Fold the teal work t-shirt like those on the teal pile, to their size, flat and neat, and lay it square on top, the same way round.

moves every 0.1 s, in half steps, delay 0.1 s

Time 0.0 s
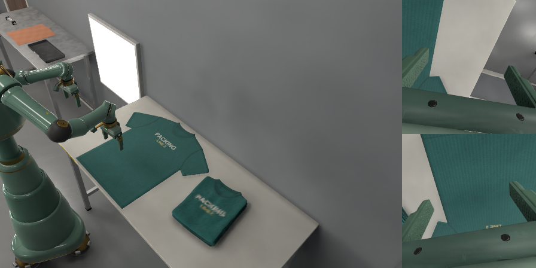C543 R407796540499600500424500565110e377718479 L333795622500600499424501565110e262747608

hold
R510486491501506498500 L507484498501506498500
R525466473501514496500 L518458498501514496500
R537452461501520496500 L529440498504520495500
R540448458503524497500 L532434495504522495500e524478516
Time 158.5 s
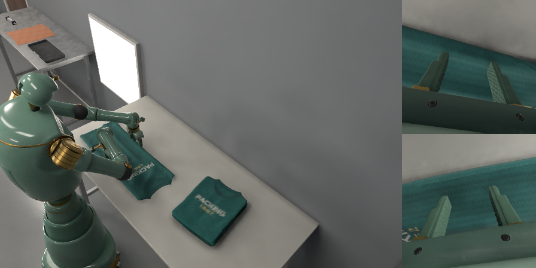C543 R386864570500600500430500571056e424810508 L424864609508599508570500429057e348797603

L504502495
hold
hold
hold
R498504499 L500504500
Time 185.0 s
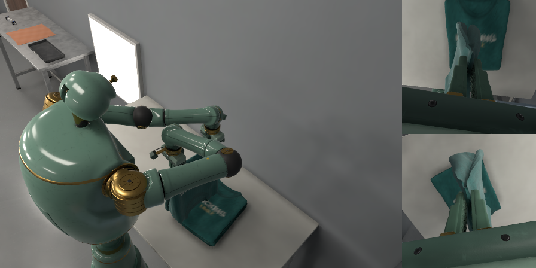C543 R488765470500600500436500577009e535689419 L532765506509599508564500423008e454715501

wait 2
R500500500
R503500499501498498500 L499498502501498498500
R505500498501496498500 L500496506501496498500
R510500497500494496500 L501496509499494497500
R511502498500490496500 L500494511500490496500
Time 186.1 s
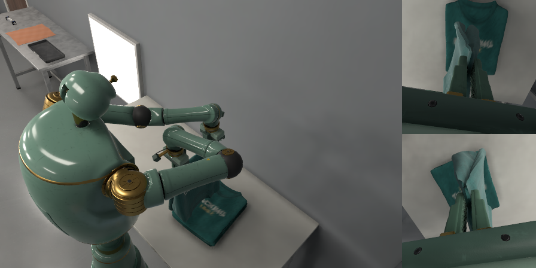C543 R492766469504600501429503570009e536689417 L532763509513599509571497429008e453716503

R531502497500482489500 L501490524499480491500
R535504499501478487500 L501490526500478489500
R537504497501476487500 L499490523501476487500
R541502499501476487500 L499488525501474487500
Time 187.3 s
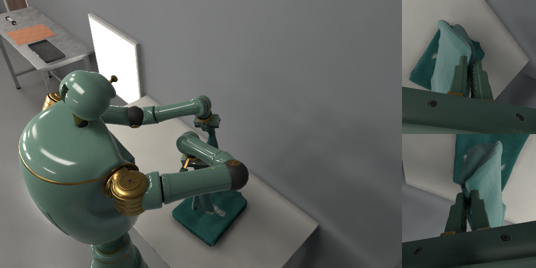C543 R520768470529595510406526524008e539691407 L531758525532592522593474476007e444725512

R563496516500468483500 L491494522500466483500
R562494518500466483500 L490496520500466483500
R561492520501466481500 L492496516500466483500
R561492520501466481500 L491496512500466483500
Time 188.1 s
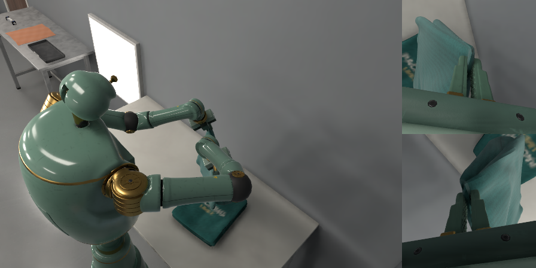C543 R546766479542586527415548480008e541693398 L529757532539584539585451520007e438733512

R552488527502470484500 L495500502501470486500
R547488529501472486500 L496500500499472485500
R545488528501472486500 L496502500499472485500
R540488529501474487500 L498502499501474487500
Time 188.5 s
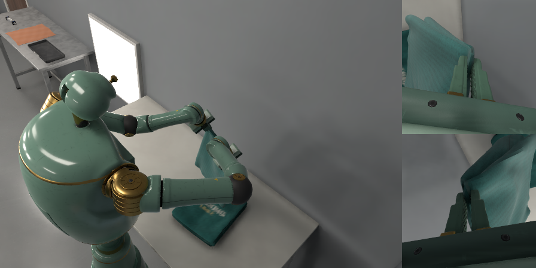C543 R557764485544581537427557463008e541694397 L528757533538579548573443537007e438736509

R537488527501476487500 L498504499501476487500
R535486526501478487500 L499504497500478489500
R531488525502480490500 L499504497500480489500
R527488524501482492500 L499502497502480490500
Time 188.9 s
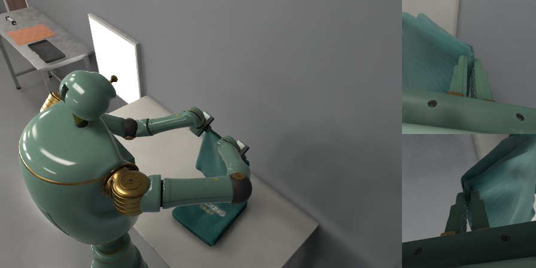C543 R565762490544578545440563451008e541694398 L528758533536576554561437549007e439737506

R522490519501484492500 L500502496501482492500
R519490516501486492500 L500502496501486492500
R516492515501488492500 L501502498500488494500
R512492513500490494500 L501502498500490496500
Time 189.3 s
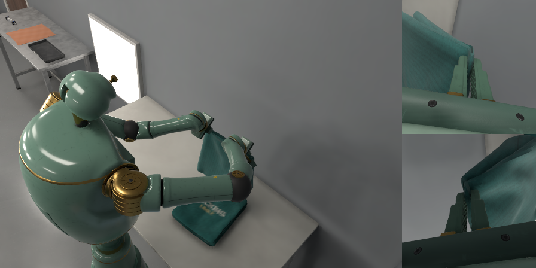C543 R571760495543575551450566445008e541694399 L528759533533574559550433555007e440737503

R509494510500492496500 L501500498500492496500
R506496507501494498500 L499500497500494496500
R504498501501496498500
R502498501
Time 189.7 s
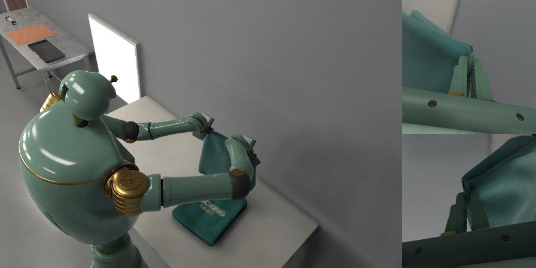C543 R573760497542574553455568442008e541694400 L528759532532573560545432558007e440737501

hold
hold
hold
hold
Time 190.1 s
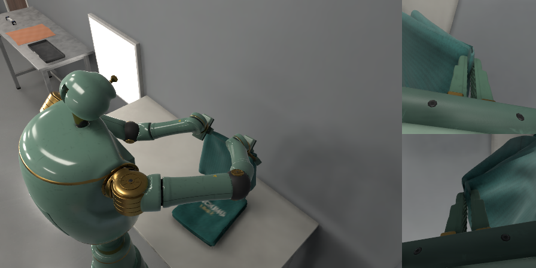C543 R573760498542573554456568441008e541694400 L528760532532573560545432558007e440737501

hold
R496498499
hold
hold
hold
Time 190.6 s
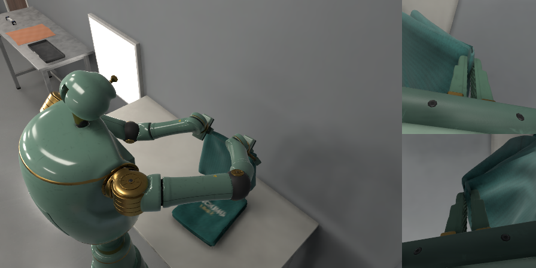C543 R573759497542573554456568441008e541694400 L528760532532573561545432558007e440737501

hold
R499496497
hold
Re502498501 L498496499e503506503
Re503502499 Le506514502
Re501508496 Le509522499
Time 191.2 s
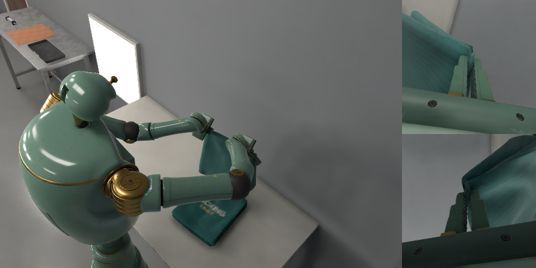C543 R573759497542573554456568441008e541693400 L528759532532573561545432558007e440738502

R500496500e502512494 L500496500501498498500e510524497
Re502516494 Le511526498
Re502518494 Le512528496
Re502518494 Le512530496
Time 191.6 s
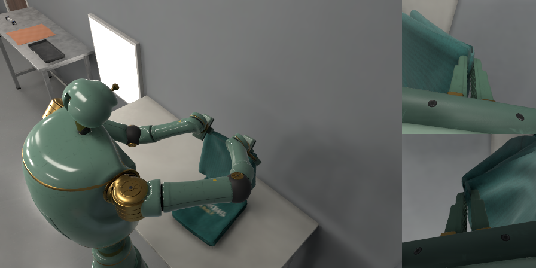C543 R573759497542573554456568441008e541696399 L528759532532573561544432558007e442743502

Re502518494 Le515530495
Re502520494 Le515530495
Re502520494 L498498499e514526497
R498498499e501516496 Le512522496
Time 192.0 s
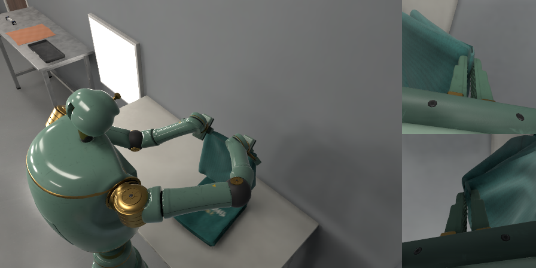C543 R573759497542573554456568441008e542700398 L528759532532573561544432558007e445749501

Re501512496 L498500499e510518497
R498500499e501510498 Le508514497
Re501510498 L498500499
hold
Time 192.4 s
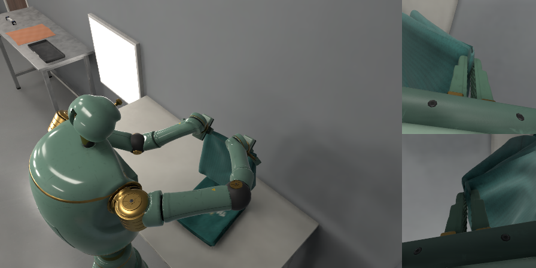C543 R573759497542573554456568441008e542703397 L528759532532573561544432558007e446753500

hold
hold
hold
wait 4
R503500503503500499500 L505500504
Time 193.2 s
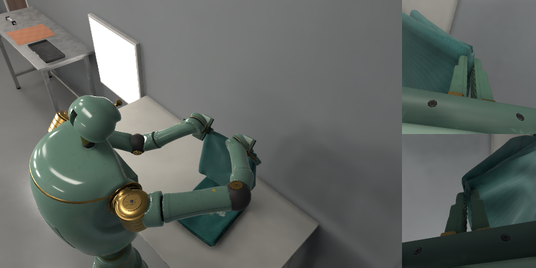C543 R573759497542573554456568441008e542704397 L528760532532573561544432558007e447754500

R509502510503500497500 L511500511503500499500
R517506522506500496500 L517502522506500496500
R524508531509500493500 L524506531507500492500
R533508543513500490500 L531508542511500489500
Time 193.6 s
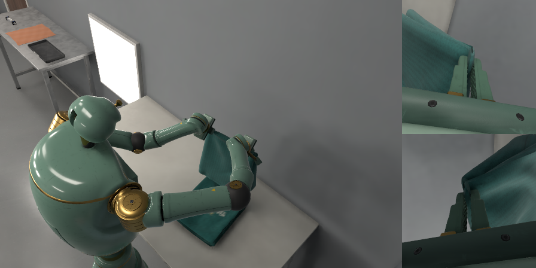C543 R575760500543571555457570443008e542705399 L530760534533571562543430557007e447752502

R537508549515500489500 L537510549513500488500
R542510553515500489500 L539510554516500487500
R543510555516500487500 L543510555516500487500
R541510555516500487500 L541510555516500487500
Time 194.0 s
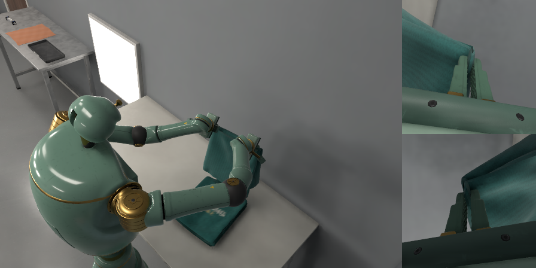C543 R583762509547563562462578450008e540711407 L538762544537563568538423551007e448747507

R538510551516500487500 L540510552516500487500
R535508544513500488500 L535508544513502488500
R529506537513500490500 L529506535513502490500
R520502525509500493500 L520504525509502493500
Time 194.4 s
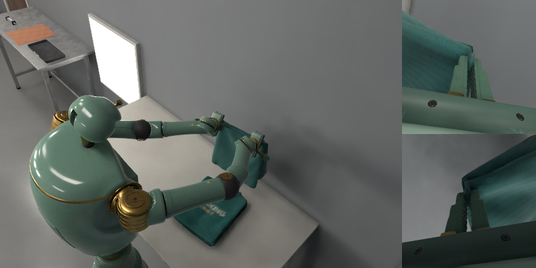C543 R591765520552553567469585458007e536718418 L546765555541552575531415542007e451740509

R513500516507500494500 L511502515
L504498506501500496500
R501498503
hold
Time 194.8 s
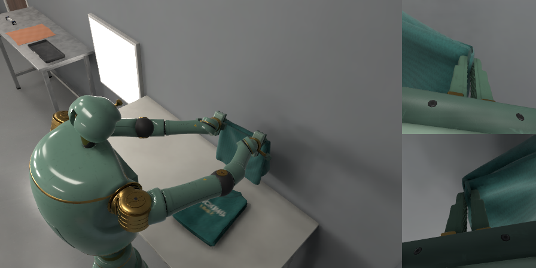C543 R594766524554547570472588462007e533721423 L549766559543548576529412539007e454735507

hold
hold
hold
L500498500e500492506
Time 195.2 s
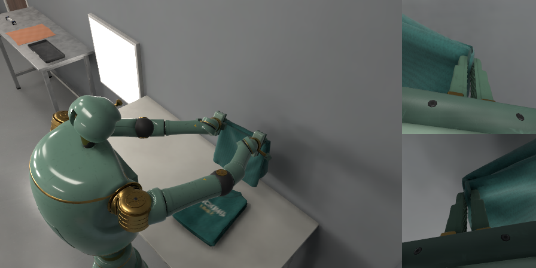C543 R594766524554547570472588462007e533721423 L549766559543548576528412539007e454735507

Le500486511
Le499484513
L498498499e498486512
Le498484510
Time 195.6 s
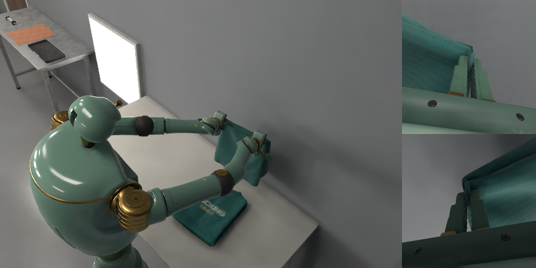C543 R594766524554547570472588462007e533721423 L550766559543548577528412539007e454733509

R499500497 L499500497
R497508497499502502500 L496508499502502501500e497496507
R496518494 L495518496
R492526493497500501500 L492524493
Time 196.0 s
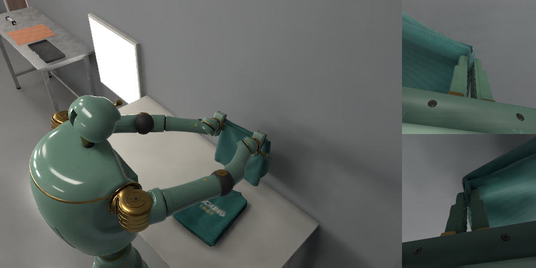C543 R594766524554548569472588462007e533721423 L549767559544547576529412538007e454731510

R489534485497500501500 L489532485497500501500
R485536479497500503500 L483536478497500503500
R479536472497500503500 L478536474497500503500
R473534466495500502500 L474536468497500503500
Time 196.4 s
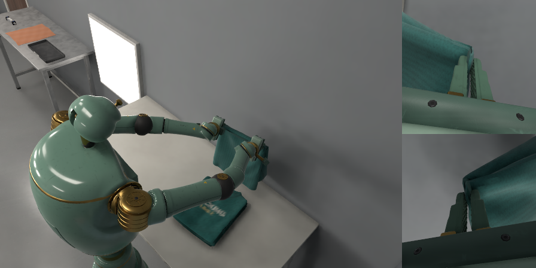C543 R592773522553550568470587460007e533724421 L547773556543549576530413539007e452735511

R470532462495500502500e517508455 L470532462495500502500
R468532460496500505500 L467530459495500502500
R467530459496500505500 L467528459497500503500e475530514
R467528459497500503500 L468528460497498503500
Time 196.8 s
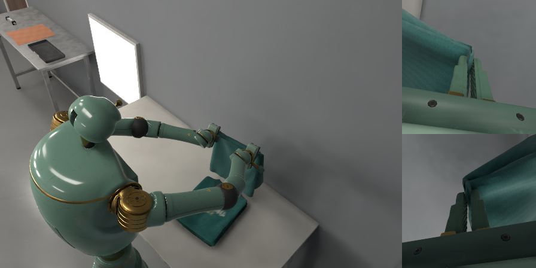C543 R586780514552553567468585458007e537727412 L541780549542552574532415542007e446743515

R468528460497500503500 L468530462497498503500
R468530460497500503500 L468530460497500503500
R468530460495500502500 L468530462497500503500
R468530462495500502500 L468530462497500503500
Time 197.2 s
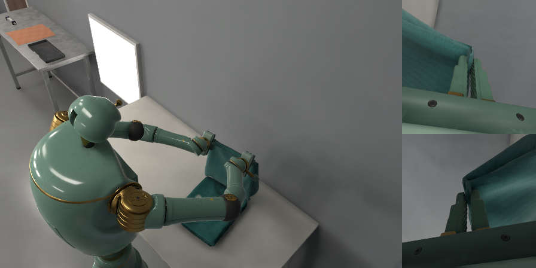C543 R580786506551556565466583455007e538730403 L535787540541555572534417544007e442749516

R470530462497500503500 L470530461495498502500
R470532462497498503500 L470530461497498503500
R470532461497500503500 L470532462497500503500
R470532461497500503500 L470534462497500503500e483524495
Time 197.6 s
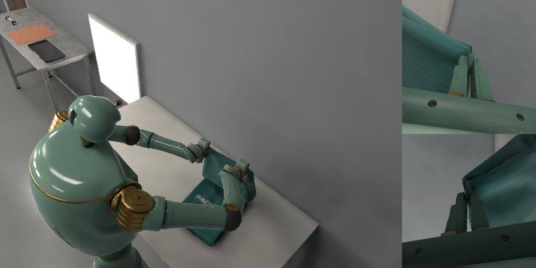C543 R573793498550559564464581453007e539733396 L529793532540558571536419547007e438755515

R470534462497500503500 L469534464497500503500
R470534462495500502500 L470532462497500503500
R470534462495500502500 L470534462495500502500
R470534462496500505500 L471534463497498503500
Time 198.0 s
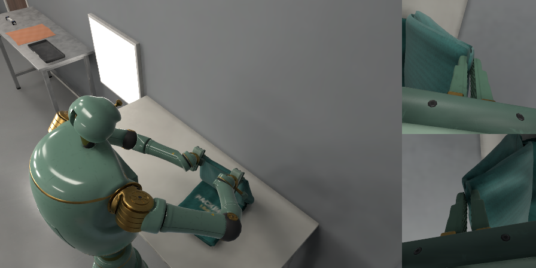C543 R567800490549562562463579451007e538737389 L522800525539561569538421548007e434761513

R471536463496500505500 L471536463497498503500
R473536464 L471536463497500503500
R473536466497500503500e495510481 L471536465495500502500
R471536465497500503500 L471536465497500503500
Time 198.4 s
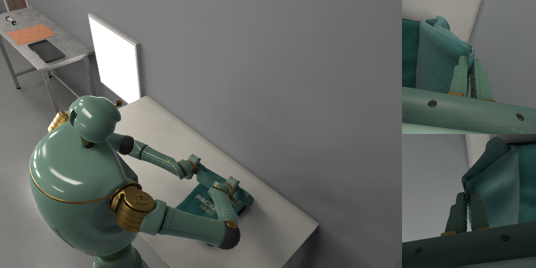C543 R561807482547565560461576449007e537740384 L516808517537563568539423551007e430766510

R471538465497500503500 L473538466497500503500
R471540465497500503500 L473540464497500503500
R475538465495500502500 L473538466497500503500
R474538466495500502500 L473538466495500502500e488514487
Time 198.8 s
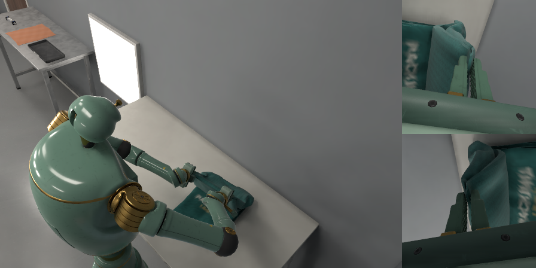C543 R555815475546567559459574447007e535743379 L511816510536566566541425552007e427770506

R472538468497500503500 L474540468495500502500e490512487
R472540468 L474540468497498503500e491514484
R474542466497500501500 L474542466497500503500
R476542467497500503500 L474542468497500503500
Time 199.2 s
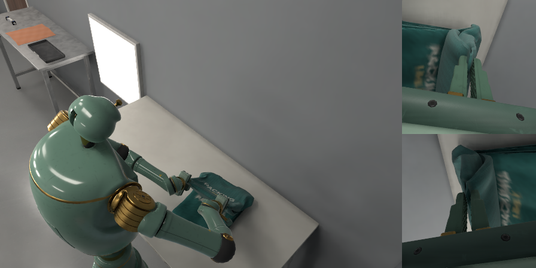C543 R550823468544569557458572445007e533747376 L505824503535568564542427555007e424773503

R476542469497500503500 L476542469497500503500
R476544469 L476544469497500503500
R476544469497500501500 L476544469497500503500
R477544470497500503500 L475544471
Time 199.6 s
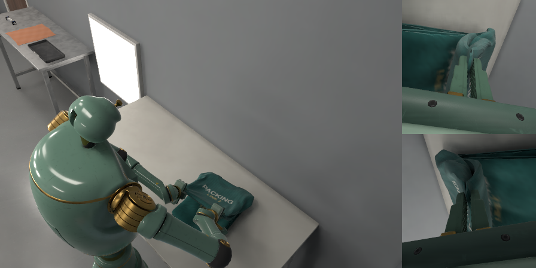C543 R545832461543571555457570444007e530751373 L500833496533570563543429556007e422776499

R477544472 L477544472497500501500
R477544472497500501500e487516495 L477544470496500500500
R476544469 L477544470
R476544469 L475544471497500501500
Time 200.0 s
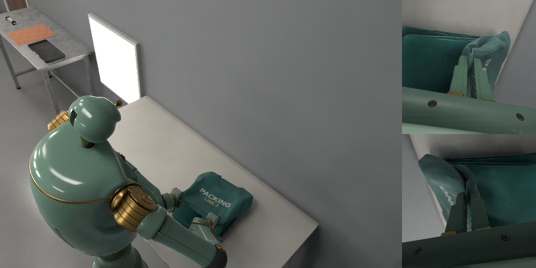C543 R540842455542573554456569442007e527755371 L496842490532571562544430557007e421778494

R477542472499500502500 L477540472
R482534476 L480534473
R484528481 L484530481499500502500
R487522484 L489522485
